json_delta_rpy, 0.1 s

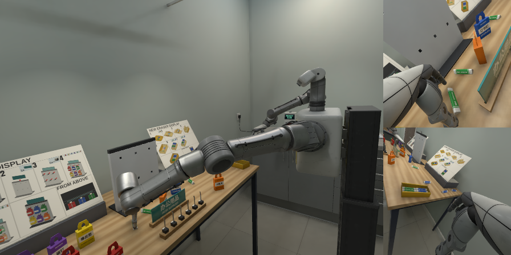R 482 -472 127, 5 20 -98, 86 49 15, 61, tips 10 -2 134, 16 104 135, 7 47 80, -11 43 71. L 683 632 35, 0 0 -100, -86 51 0, 57, tips 10 -1 134, 16 -102 136, 7 -47 80, -11 -44 71. Base. Camera 1 1124 553, 57 -81 -17, -82 -56 -7

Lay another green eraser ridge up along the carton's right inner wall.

{"left": {"position": {"x": 0.2, "y": 0.8, "z": -5.2}, "grip": 0.43, "thumb": {"thumb_x": 0.5, "thumb_y": -3.1, "thumb_z": 0.0}, "index": {"index_x": 0.0, "index_y": 3.9, "index_z": -0.1}}}
